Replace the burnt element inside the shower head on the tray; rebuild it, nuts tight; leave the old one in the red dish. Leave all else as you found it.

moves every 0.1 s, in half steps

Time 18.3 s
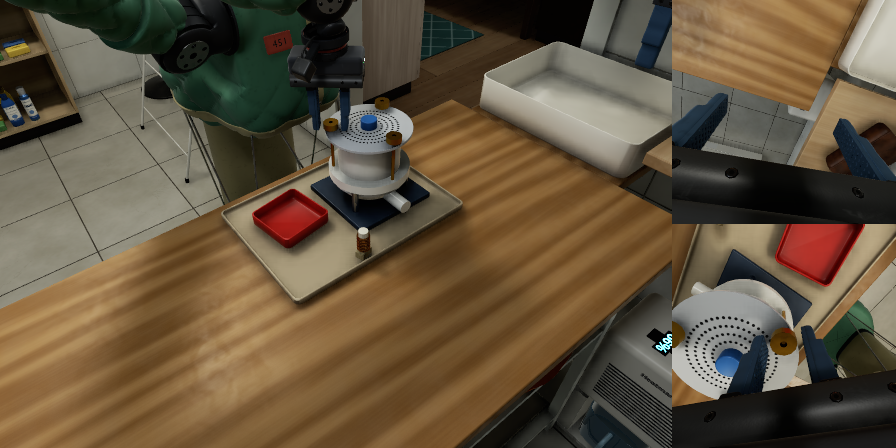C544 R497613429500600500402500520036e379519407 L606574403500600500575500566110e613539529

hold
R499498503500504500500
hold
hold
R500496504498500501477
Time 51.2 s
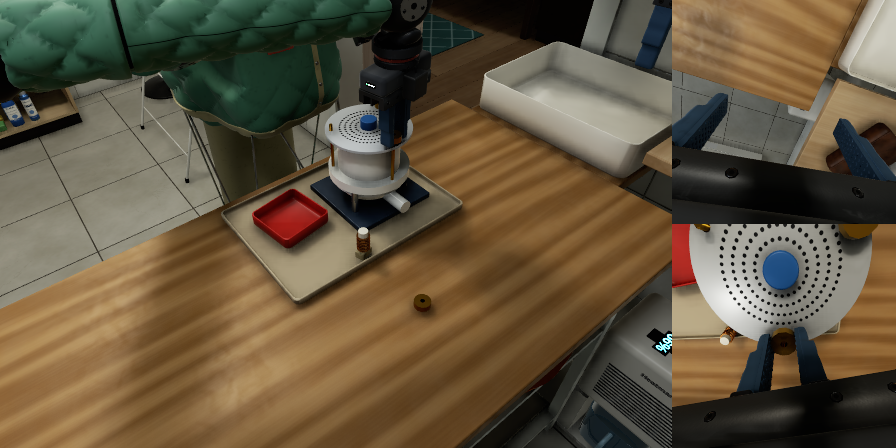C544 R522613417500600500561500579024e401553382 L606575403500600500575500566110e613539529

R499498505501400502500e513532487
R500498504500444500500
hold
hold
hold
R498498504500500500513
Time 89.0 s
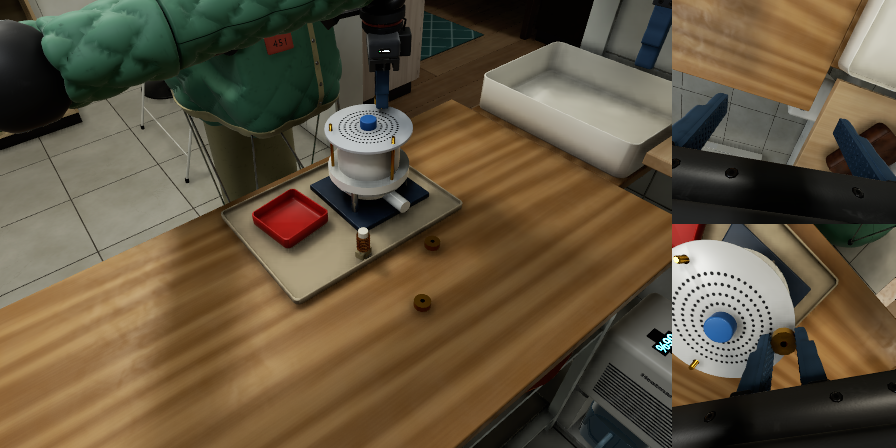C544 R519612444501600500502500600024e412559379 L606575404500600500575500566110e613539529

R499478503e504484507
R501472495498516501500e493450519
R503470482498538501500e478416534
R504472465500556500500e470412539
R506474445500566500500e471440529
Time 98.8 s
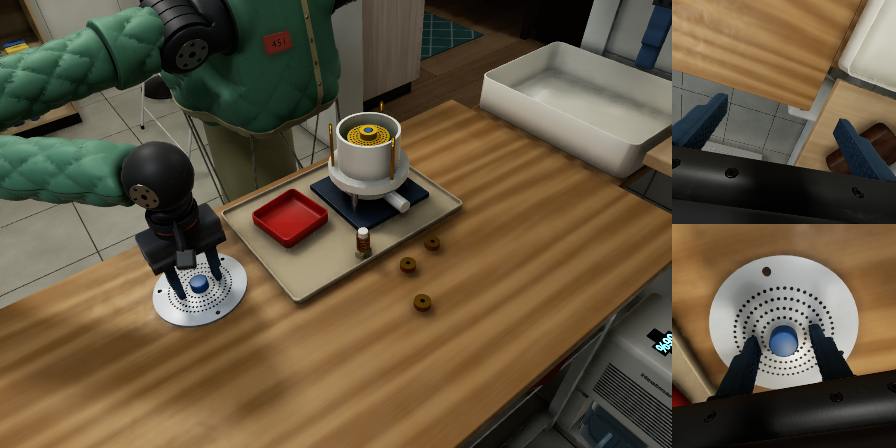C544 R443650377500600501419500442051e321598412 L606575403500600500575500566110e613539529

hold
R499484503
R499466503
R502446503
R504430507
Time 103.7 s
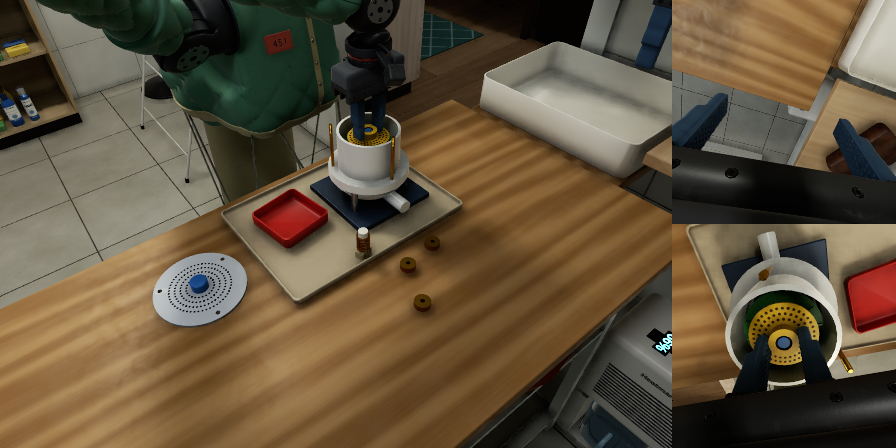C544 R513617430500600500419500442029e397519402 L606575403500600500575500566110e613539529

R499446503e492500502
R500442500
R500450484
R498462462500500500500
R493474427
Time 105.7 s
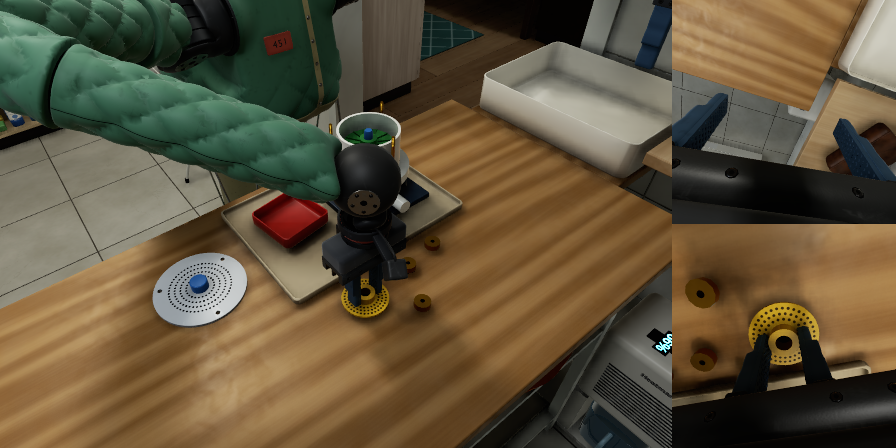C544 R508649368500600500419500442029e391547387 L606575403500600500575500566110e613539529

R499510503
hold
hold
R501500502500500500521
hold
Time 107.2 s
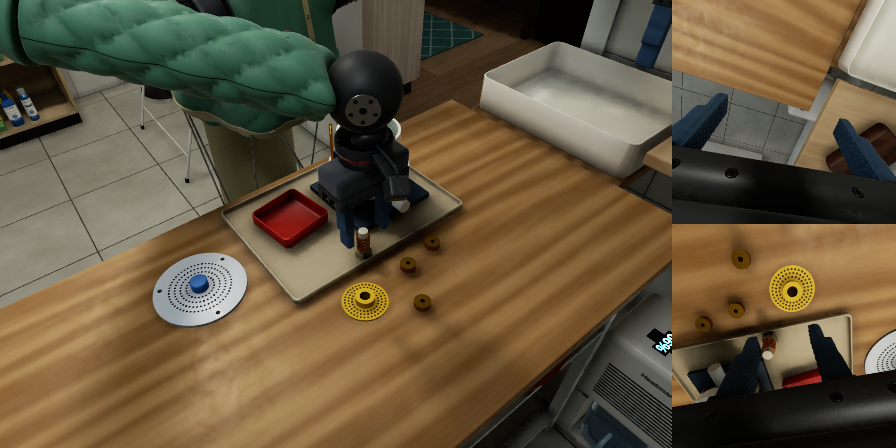C544 R508621376500600500419500442050e386537392 L606574404500600500575500566110e613539529

R509418593
R509428607e511464519
R509444611e517468516
R509454616e522466517
R510466620e529464517
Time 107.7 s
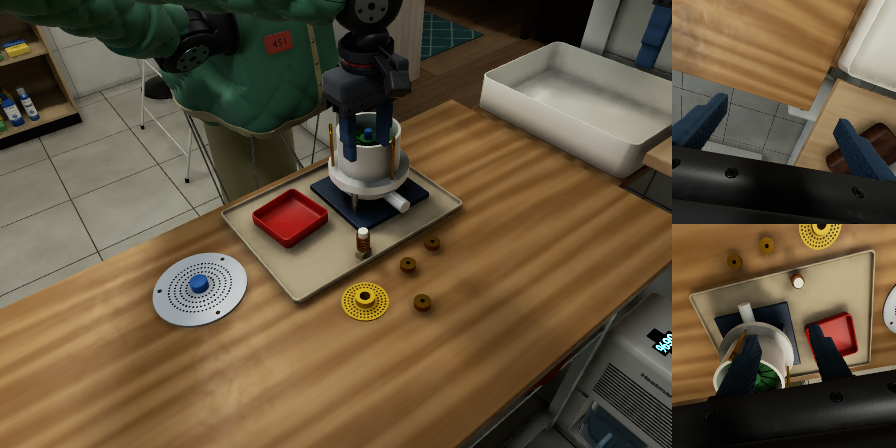C544 R511605404500600500419500442050e386526399 L606575403500600500575500566110e613539529

R510474625e534464517
R509484616e537468515
R508492598e537474511
R506504571
R505512544
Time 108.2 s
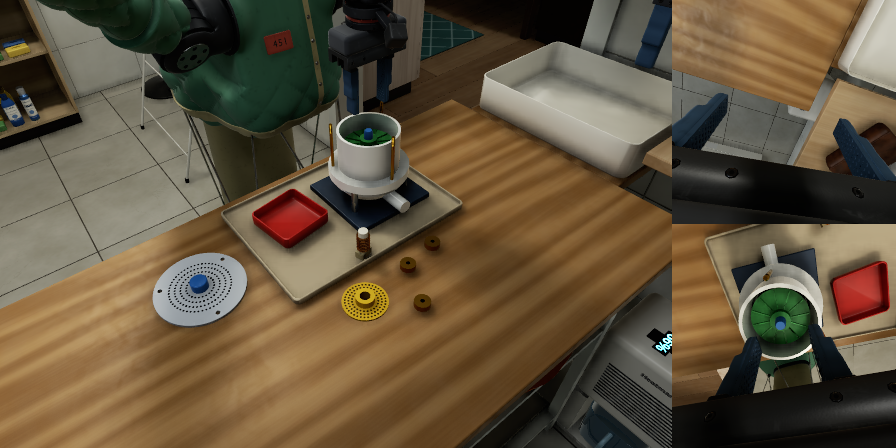C544 R512604429500600500419500442050e392517405 L606574404500600500575500566110e613539529

R501530521
R501550509
R500558504e529522475
R501552502
R499534503
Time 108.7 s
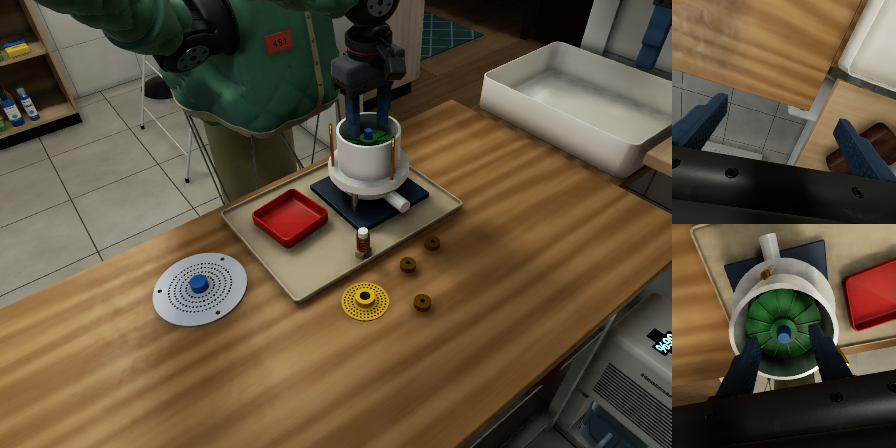C544 R513617430500600500419500442050e397519402 L606575403500600500575500566110e613539529

R500514504
hold
R499496503
hold
hold
hold
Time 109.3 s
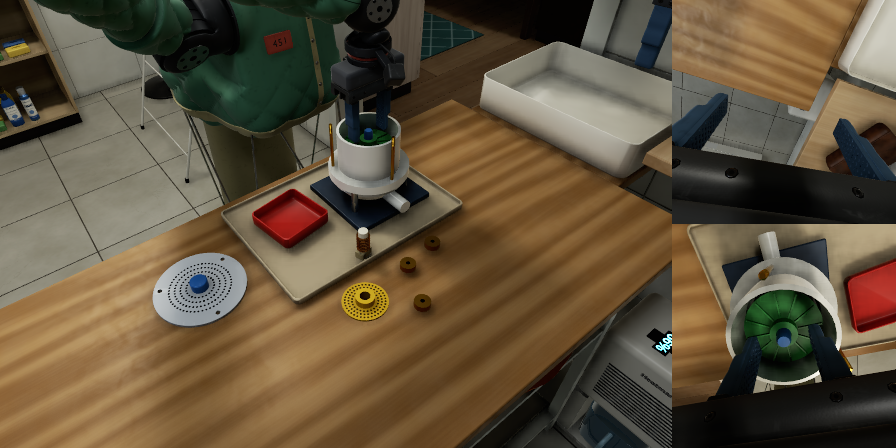C544 R513618430500600500419500442050e397519401 L606575403500600500575500566110e613539529

R501498502
hold
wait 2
R501506502e511520484
R501514502e513532476
R499518503e513538471
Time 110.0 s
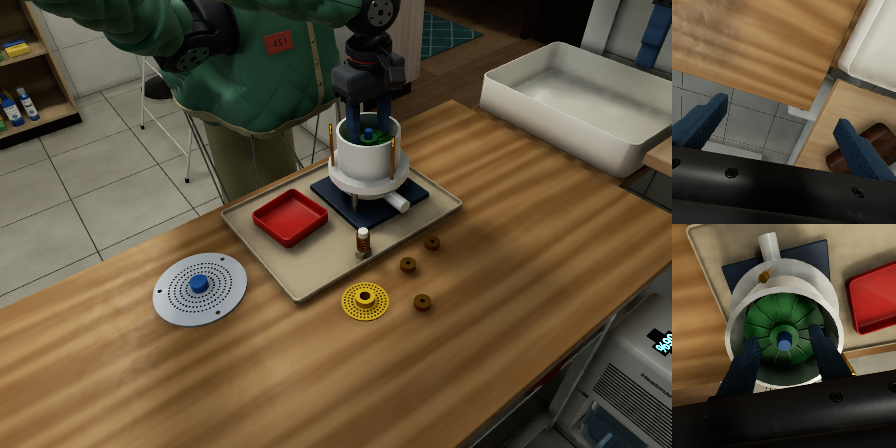C544 R513620430500600500419500442050e398522399 L606575404500600500575500566110e613539529

R499514503e513532476
Re513522483
hold
R500498504
hold
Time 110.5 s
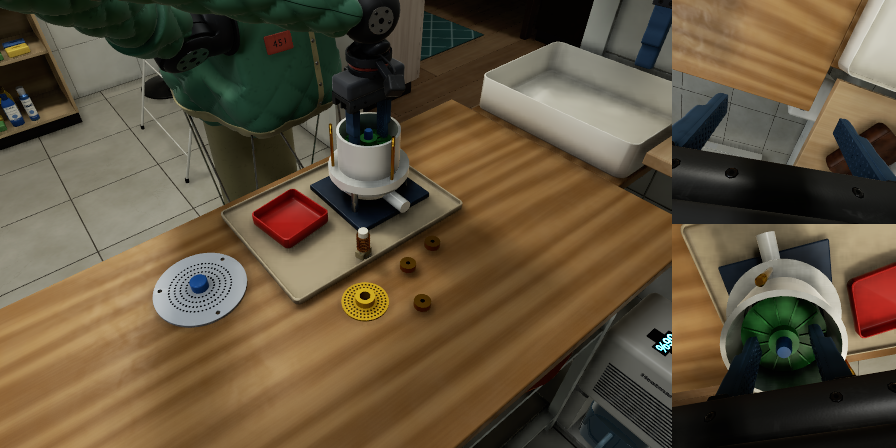C544 R513622430500600500419500442050e398526397 L606575404500600500575500566110e613539529

hold
hold
R501496502500500500470
hold
R499496503
hold
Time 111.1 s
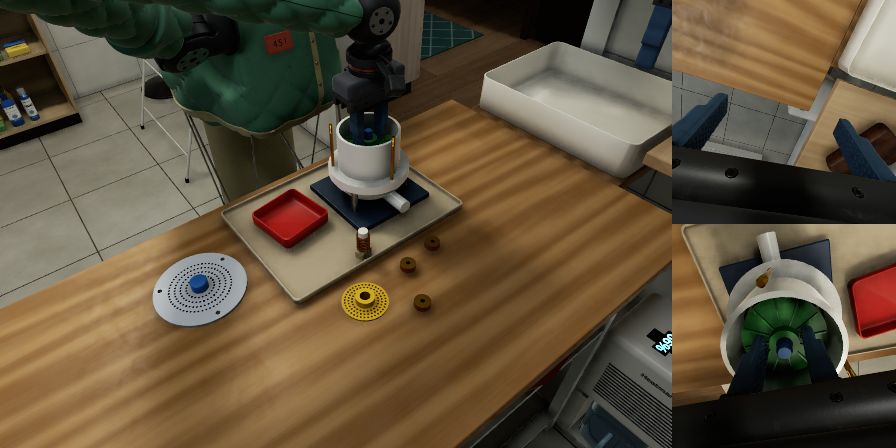C544 R513622430500600500419500442030e398526397 L606575403500600500575500566110e613539529

R499498503
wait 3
R499482503
R499462503
R500438504
R499424503e490488511
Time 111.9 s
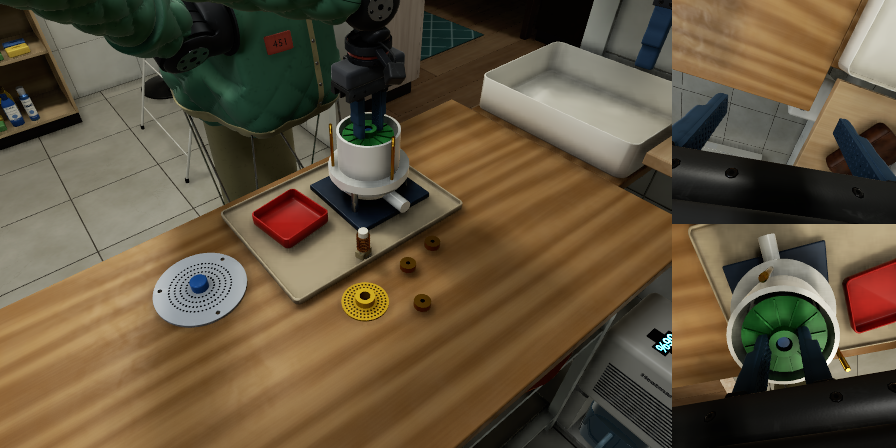C544 R513615430500600500419500442029e396523399 L606575403500600500575500566110e613539529

R499432498e491494505
R497450490e493502500
R489472467
R482480439
R470490411e459540483
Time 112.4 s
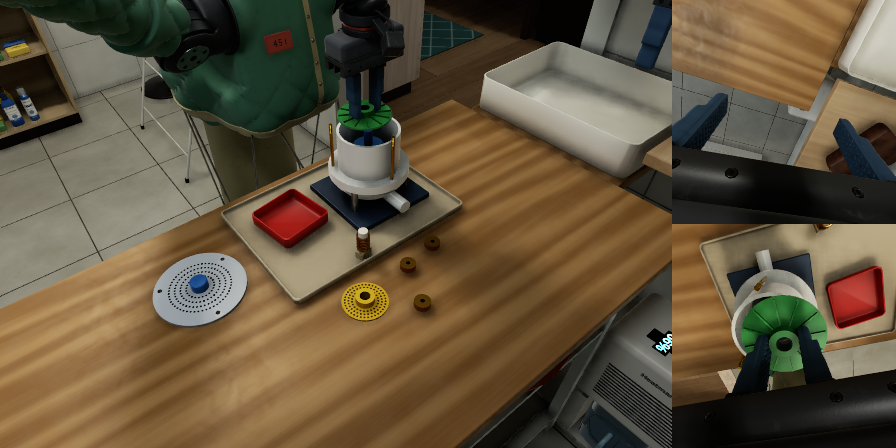C544 R510604422500600501419500442029e388524400 L606575403500600500575500566110e613539529

R463498392e454550479
R459508382e457554479
R461514386e464548482
R460522384e470550481
R463526389e477546481
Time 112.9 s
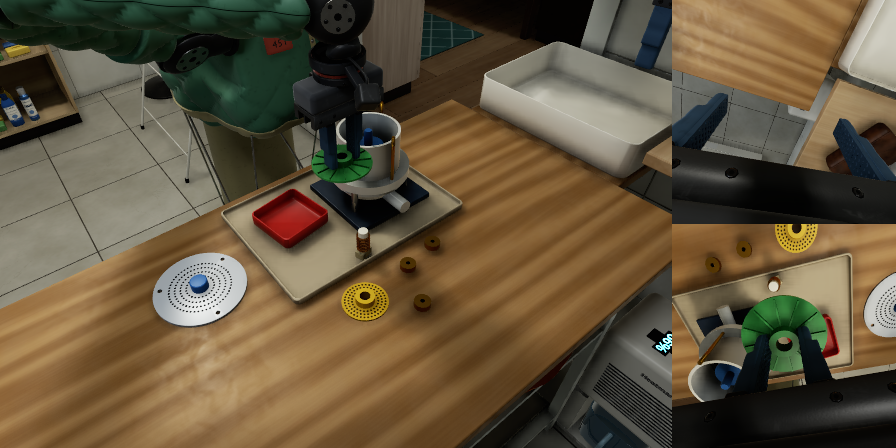C544 R500607392500600501419501442029e375537396 L606575403500600500575500566110e613539529

R462536387e482546483
R463542392e490542483
R464552393e493544481
R468560400e501542478
R471576413e505542478
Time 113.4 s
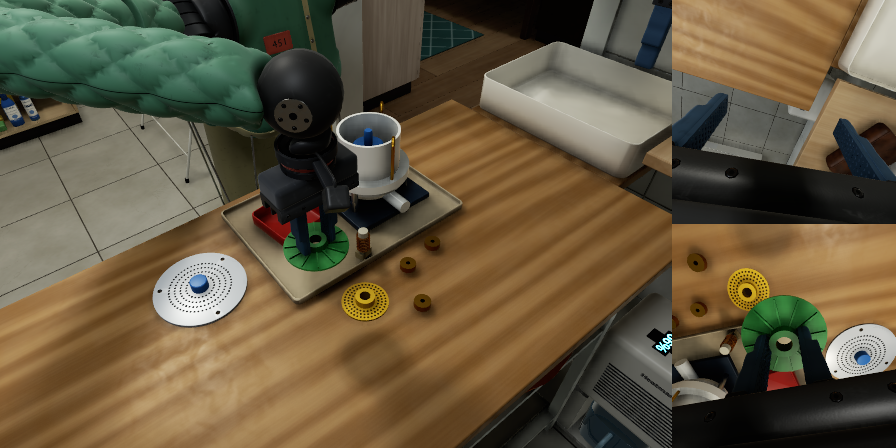C544 R491620363500600501419500442029e368548393 L606575403500600500575500566110e613539529

R475588424e512544477
R481598446
R489598467
R494582487
R499560498
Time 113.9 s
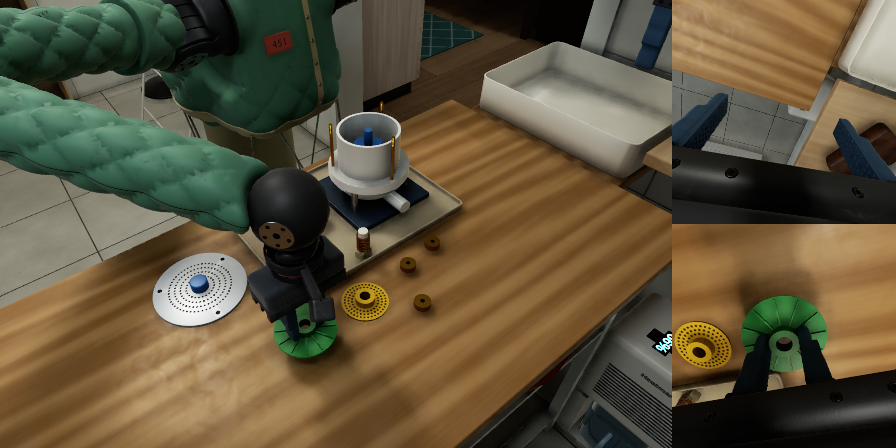C544 R486644350500600501419500442029e370557389 L606575403500600500575500566110e613539529

R500538504e520520486
R500524504
R499512503
hold
hold
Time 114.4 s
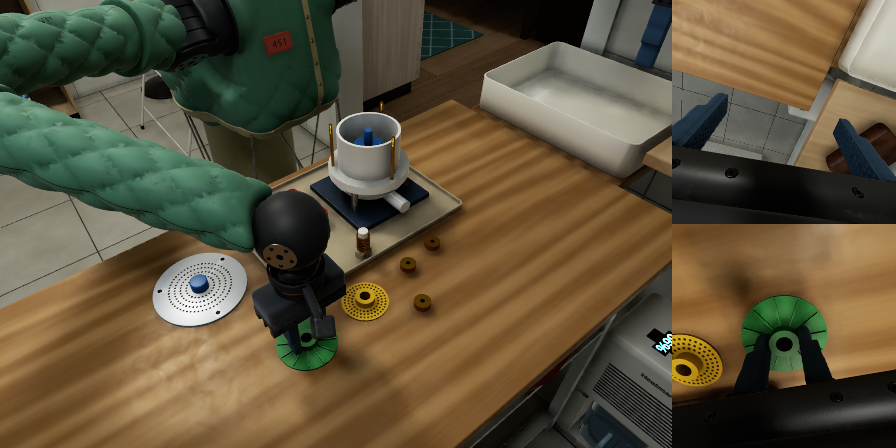C544 R486651350500600500419500442029e370560388 L606574404500600500575500566110e613539529

hold
R499500503500500500513
hold
hold
hold
R502484503
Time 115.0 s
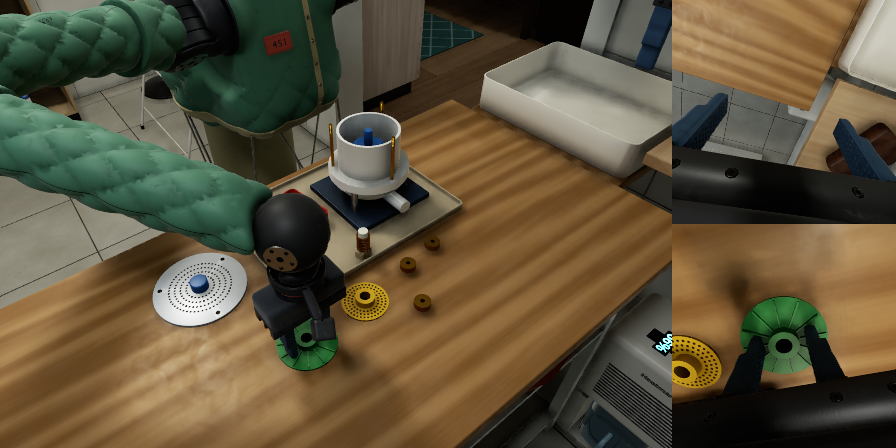C544 R486651350500600500419500442042e370560388 L606575403500600500575500566110e613539529

R500466504
R501444506
R502430511
R508420525e508478505
R517418551e510476505
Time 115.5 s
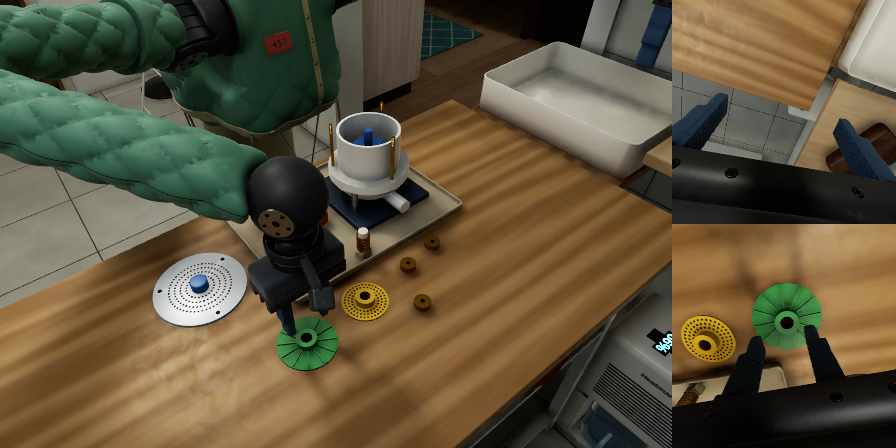C544 R487638352500600500419500442042e369555390 L606574404500600500575500566110e613539529

R524418574e513470506
R529424590
R532430600
R533438601
R535442605e534464505
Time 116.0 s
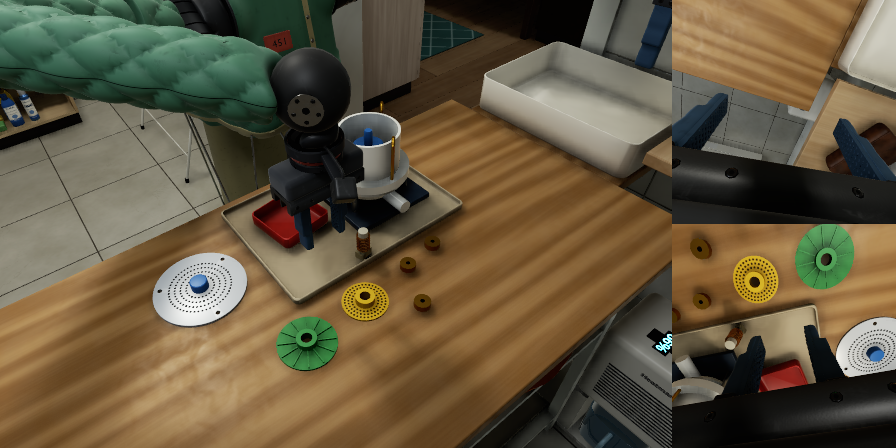C544 R495619374500600500419500442042e371545394 L606575404500600500575500566110e613539529

R535446608e535464504
R535450608e541460506
R536452609e546454507
R536458614e552454508
R538462613e556452511
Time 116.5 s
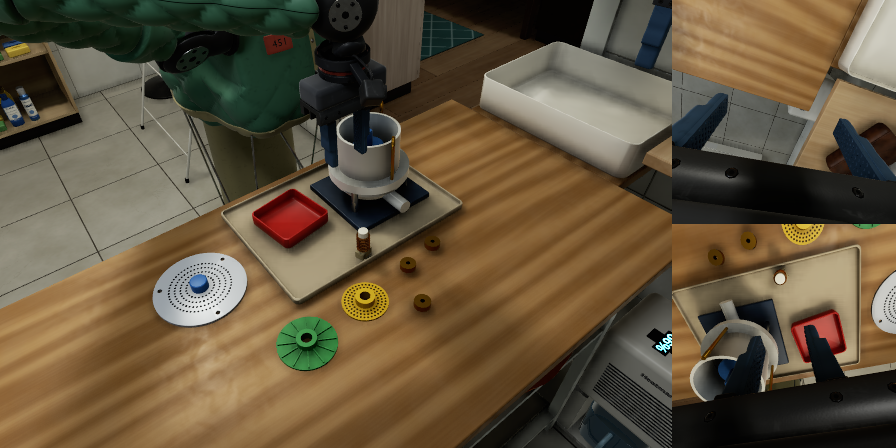C544 R504607403500600500419500442042e379533397 L606574403500600500575500566110e613539529

R536470609e558456512
R535476608e560458510
R531486594e558466507
R523500573e550478502
R515518545
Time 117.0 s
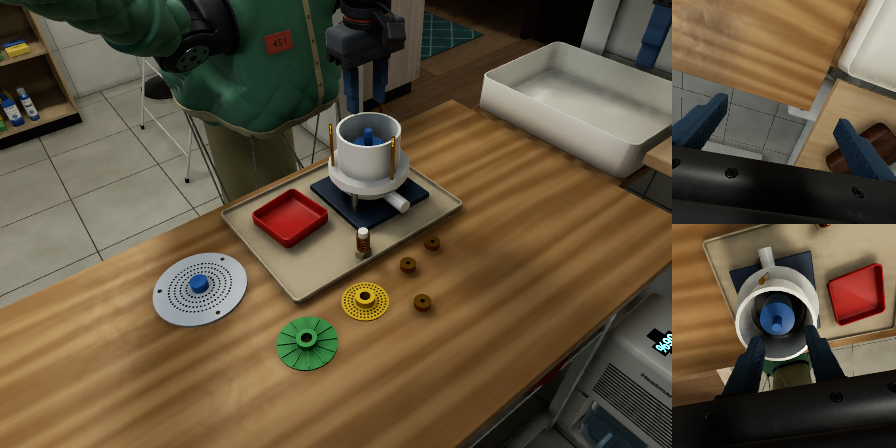C544 R512603427500600500419500442042e391522401 L606575404500600500575500566110e613539529

R505538520
R501546506
R499544503
R499532503e517518482
R499514503
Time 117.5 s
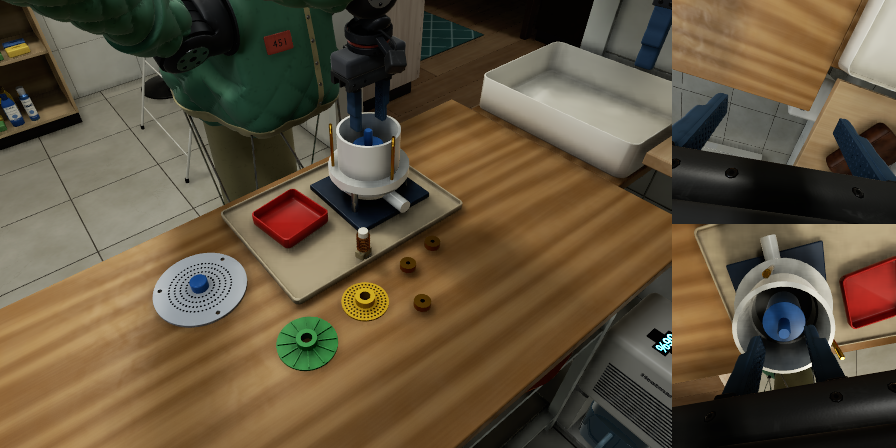C544 R513614430500600500419500442042e395523399 L606575403500600500575500566110e613539529

hold
hold
R501514502
R501530502
R499534503
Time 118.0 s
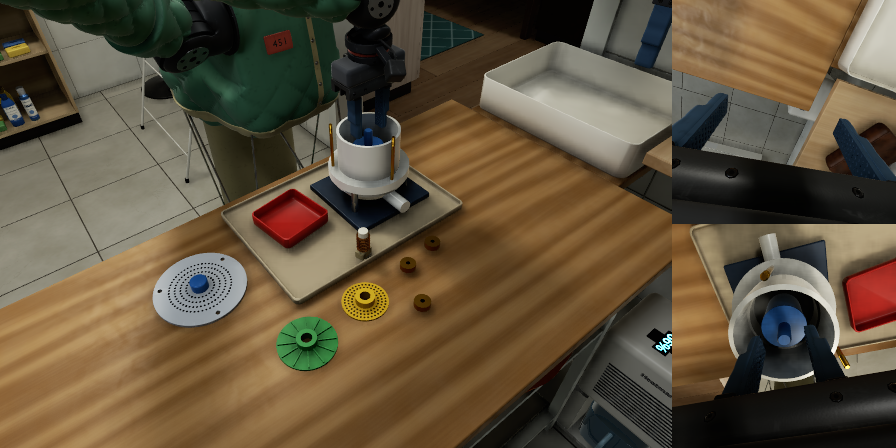C544 R513617430500600500419500442042e397524398 L606574404500600500575500566110e613539529

R499524503
R499512503
hold
hold
hold
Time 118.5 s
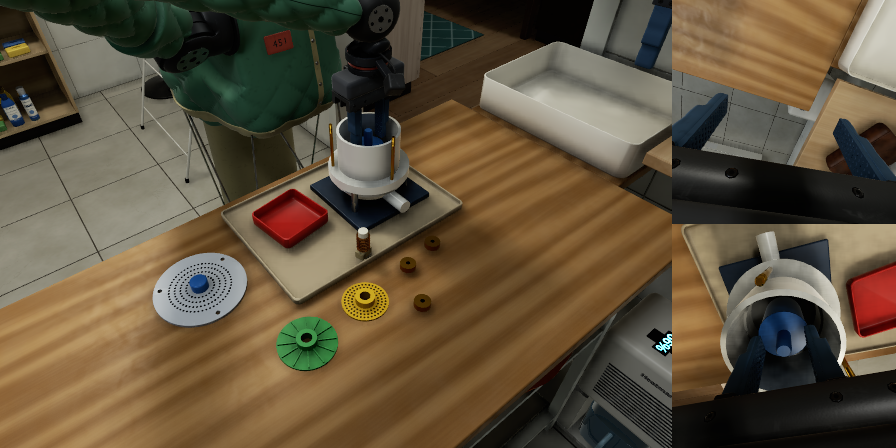C544 R513621430500600500419500442042e398525397 L606574404500600500575500566110e613539529

R499496503500500500466
hold
hold
hold
hold
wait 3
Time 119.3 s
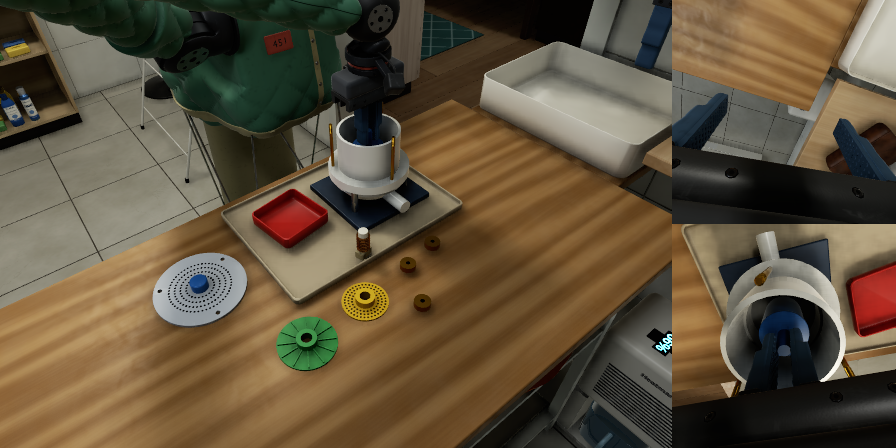C544 R513621430500600500419500442014e397525397 L606575403500600500575500566110e613539529

R502482503e506506494
R502462503e502502499
R499438503e492492507
R499422503e489484513
R501422502e493484511
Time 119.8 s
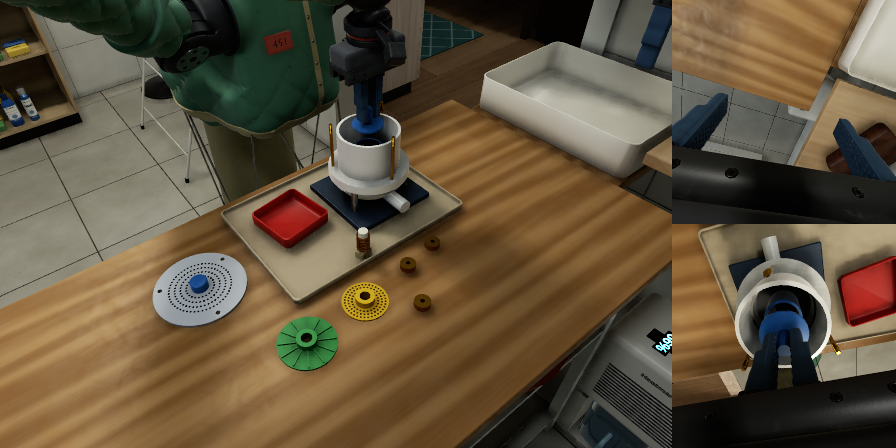C544 R513608429500600500419500442014e394523400 L606575403500600500575500566110e613539529

R505434497e500490507
R516452476e512498500
R528470453e523506491
R542488430e538512482
R552502412e549518477
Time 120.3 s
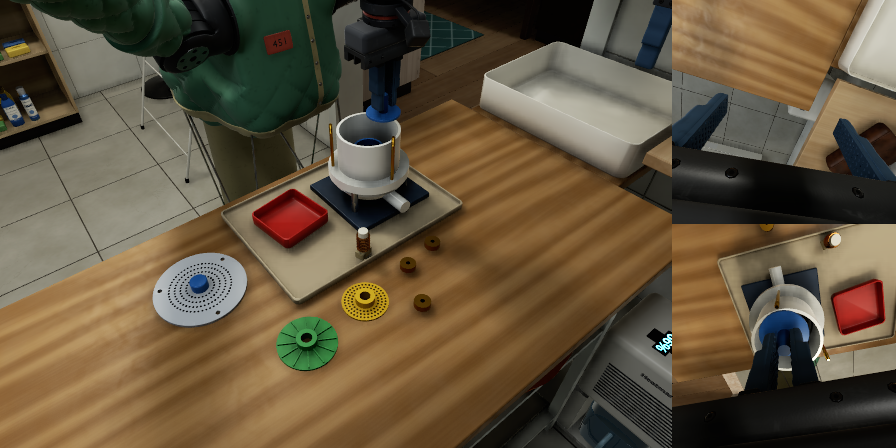C544 R519600418500600501419500442014e395522400 L606575403500600500575500566110e613539529

R558516399e558526472
R558528399e562530472
R556542403e566534470
R555552409e567538469
R552566412e569544468
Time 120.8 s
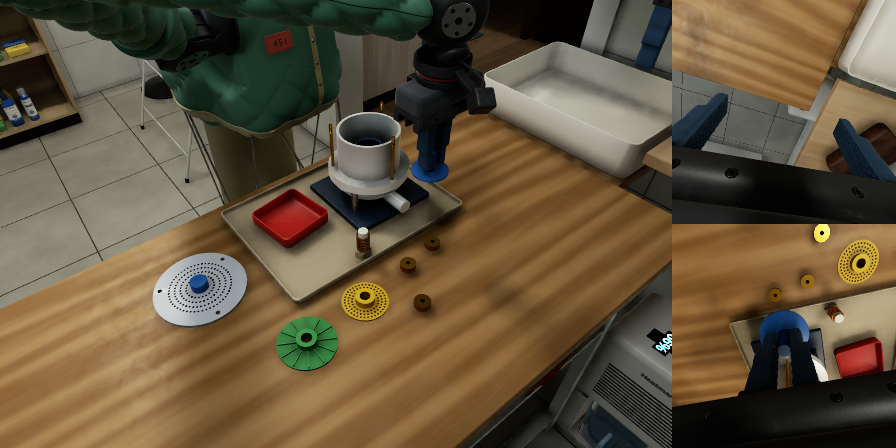C544 R534610392499600501419500442014e408528394 L606575403500600500575500566110e613539529

R546576421e566548470
R539592432e566554470
R532600448e561556470
R522604466e553556472
R512598481e544554476
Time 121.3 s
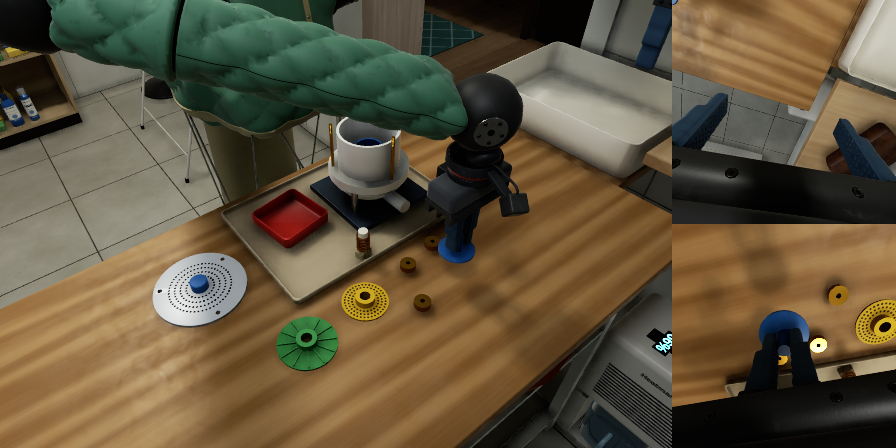C544 R543636377499600501419500442014e421540387 L606575403500600500575500566110e613539529

R506578494e535544481
R501556502e528534485
R500538504e524526490
R499524503e521524492
R501510502
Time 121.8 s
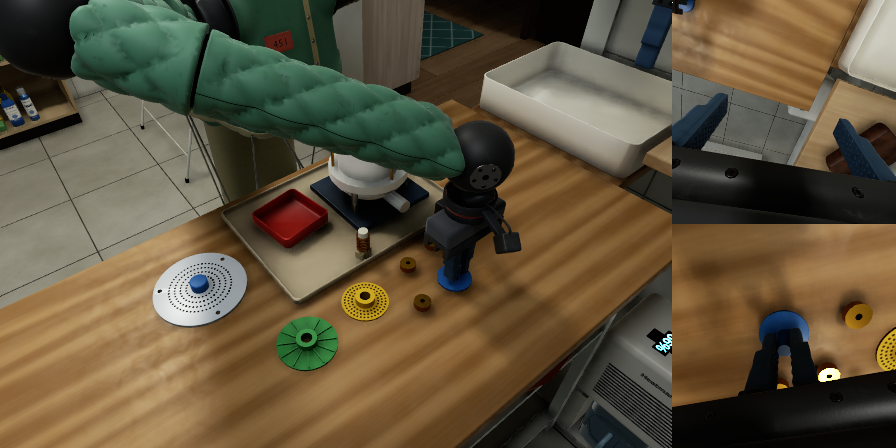C544 R543648376500600500419500442014e425546385 L606575404500600500575500566110e613539529

hold
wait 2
R499500503500500500540
R499500503499500498540
R499500503499500498540
R499498503500500500534
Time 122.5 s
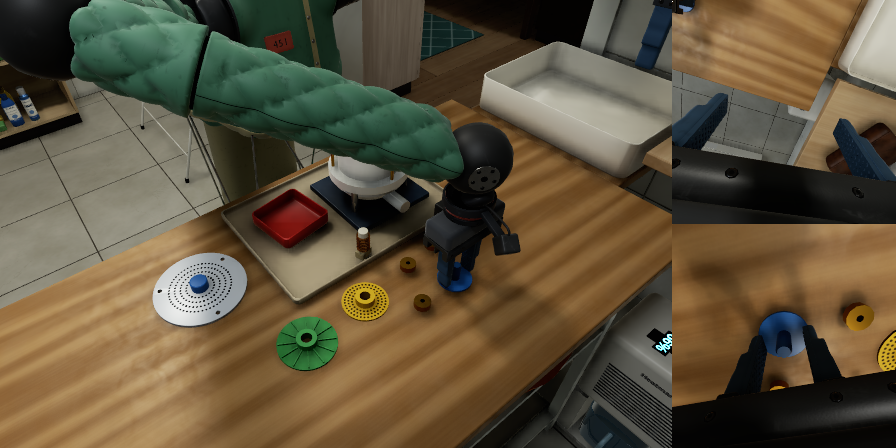C544 R543649376500600500419500442050e425546385 L606575403500600500575500566110e613539529

R500494504
hold
hold
hold
R499486503
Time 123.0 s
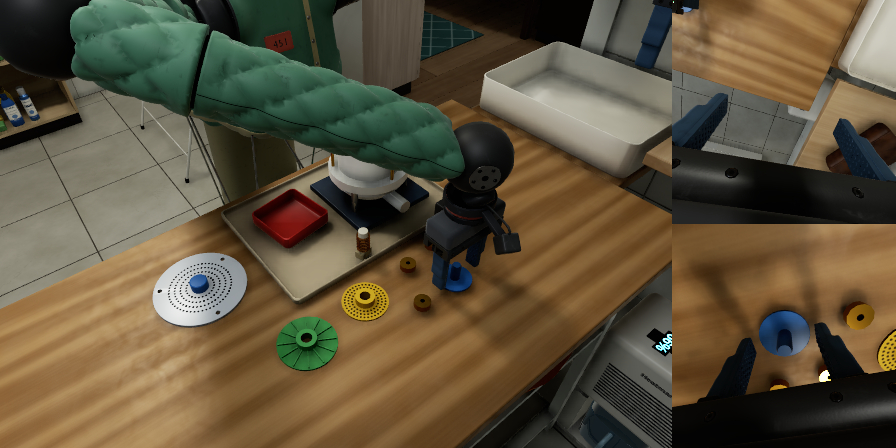C544 R543648376500600500419500442062e425546385 L606575403500600500575500566110e613539529

R499466503
R499438503
R499410505e498480508
R493392516e488472512
R483390534e482466516
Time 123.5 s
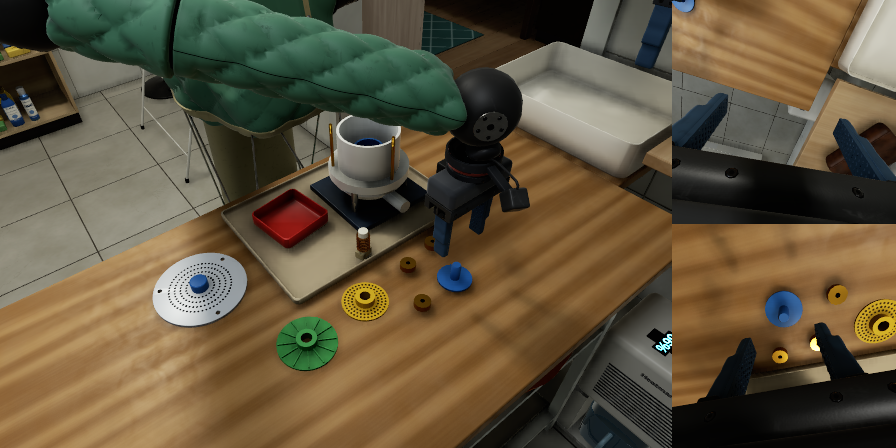C544 R542629378500600500419500442062e421539387 L606574404500600500575500566110e613539529

R470396555e473462521
R460406573e464464522
R451420586e461468521
R448432597e460470519
R444448601e462474518
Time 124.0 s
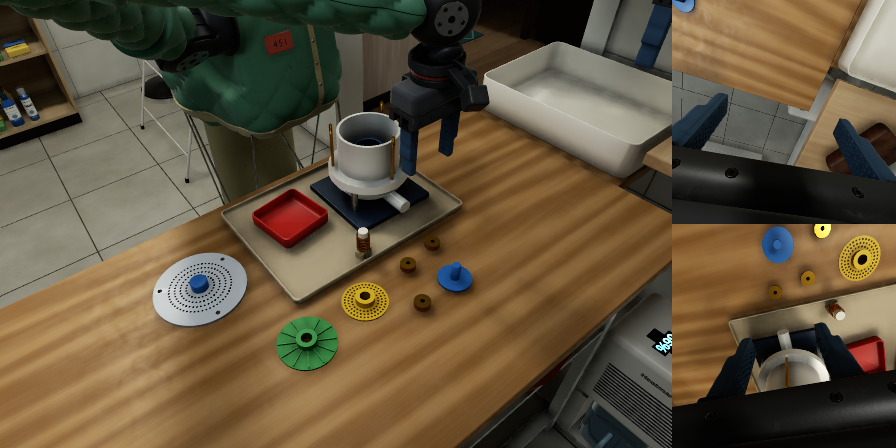C544 R530608398501600500419500442062e407528394 L606574404500600500575500566110e613539529

R443458607e462478518
R440470609e464482517
R441478608e467486515
R447490598e477490512
R457504580e487496506
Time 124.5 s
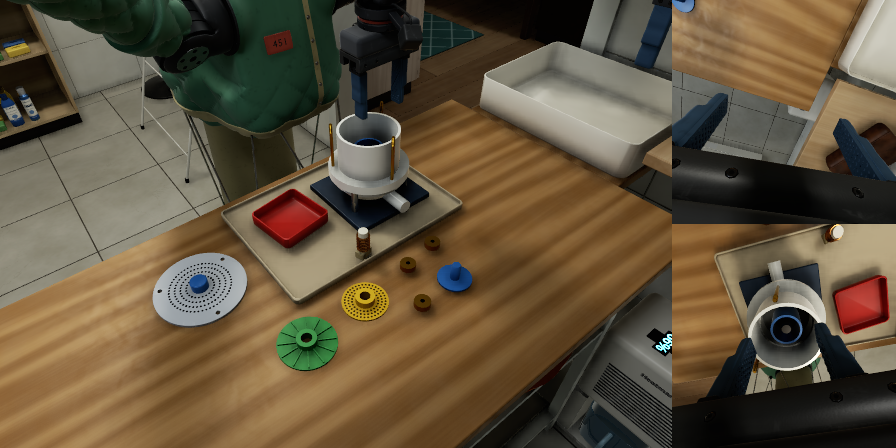C544 R515602425500600500419500442062e395522400 L606574404500600500575500566110e613539529

R472518554e501502497
R485530530e511508491
R496550512e523518484
R500568504e530524477
R500572504e532526476
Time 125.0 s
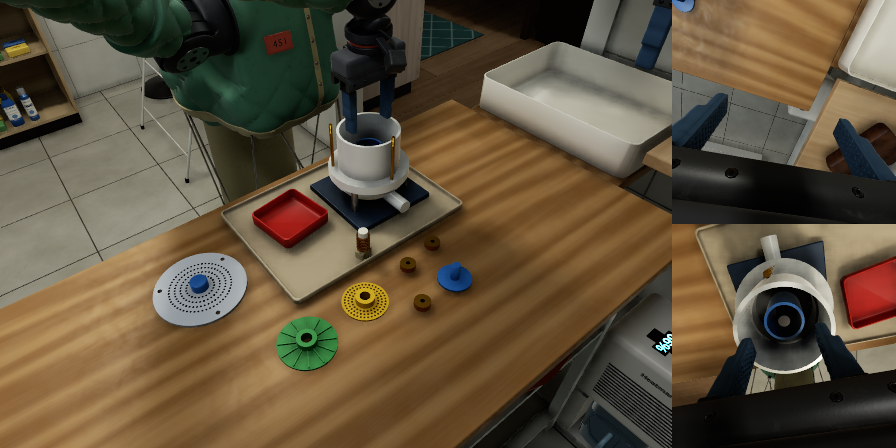C544 R513615430500600500419500442062e395523399 L606575403500600500575500566110e613539529

R499560503e527522479
R499536503e521518485
R499514503
hold
hold
hold
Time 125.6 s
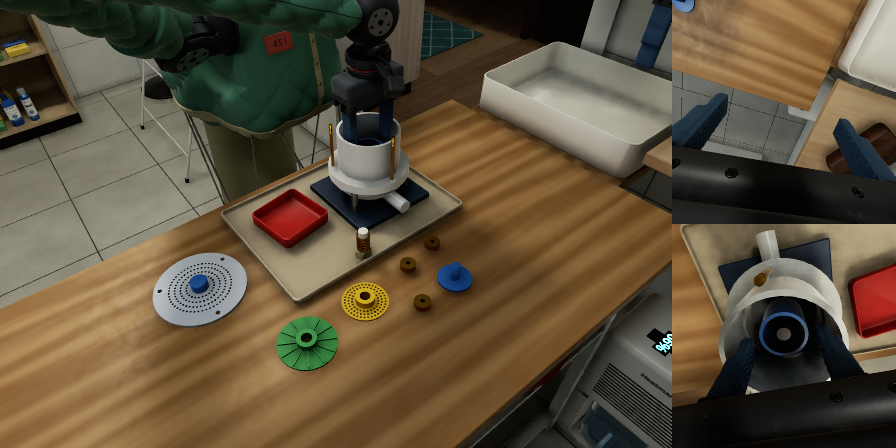C544 R513622430500600500419500442062e398526397 L606574404500600500575500566110e613539529

R500510504
R500524504
R499526503
R501520502
hold
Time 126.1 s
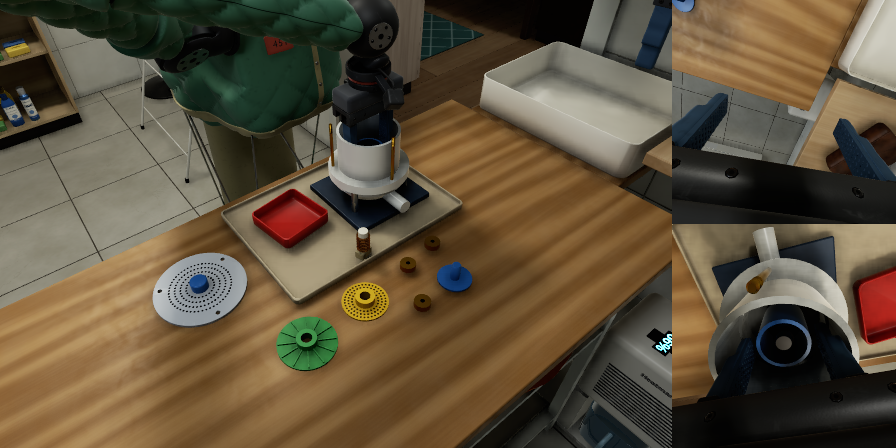C544 R513628430500600500419500442062e400527396 L606575403500600500575500566110e613539529

R499500503
hold
hold
R502496503500500500482
hold
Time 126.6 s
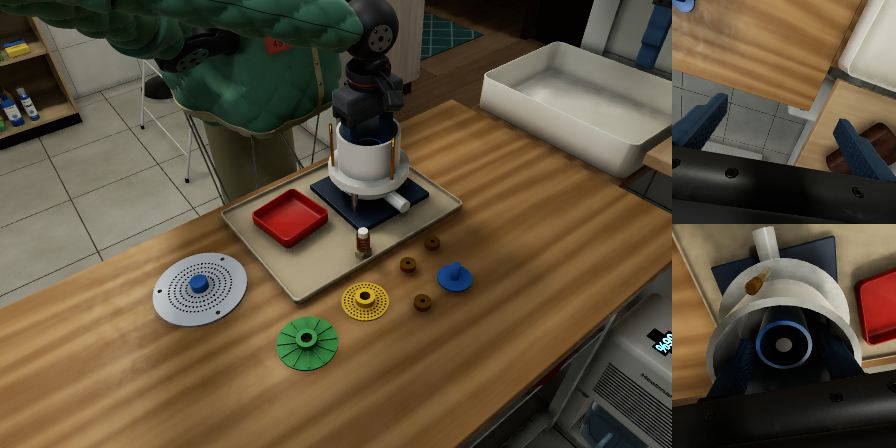C544 R513628430500600501419500442062e400527396 L606575403500600500575500566110e613539529

hold
R499498503
hold
hold
R499498503498500501492
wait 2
